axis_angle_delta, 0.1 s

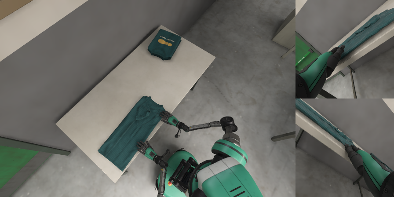R 485 -268 745, 47 0 -88, 88 -1 47, 30, tips 56 104 74, 26 144 97, 4 153 102, -18 145 97, -40 123 86. L 469 54 786, 44 0 -90, -90 1 -44, 27, tips 56 -104 74, 27 -141 100, 4 -151 105, -17 -143 100, -40 -123 85. Base. Camera 373 169 2248, 24 -31 -92, -78 -62 0

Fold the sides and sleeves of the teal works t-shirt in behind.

right position: -0.3 -0.1 -1.1; rotation: 0.11 0.99 0.00 2.7; gripper: 1.5; thumb: 0.0 0.0 0.0; index: -0.1 -0.8 0.8; middle: 0.1 -0.6 0.7; ring: 0.0 -0.5 0.6; little: 0.0 0.0 0.0
left position: 0.1 -3.4 0.2; rotation: 0.73 -0.63 0.25 0.1; gripper: 2.9; thumb: 0.1 0.0 0.1; index: 0.0 -0.2 -0.2; middle: 0.0 -0.2 -0.2; ring: 0.0 -0.1 -0.2; little: 0.0 -0.1 0.0
